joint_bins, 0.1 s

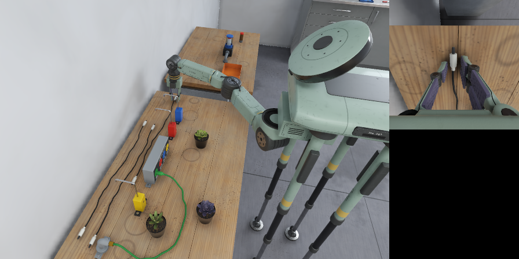R joints 58 95 -86 45 -90 96 78, 786 -402 18, 0 0 -100, -100 1 0, 28. Torso joints 618. Base. Camera 395 865 975, 15 -72 -68, -97 -22 2

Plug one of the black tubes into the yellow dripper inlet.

128 128 128 128 128 128 128 0 128 128 128 128
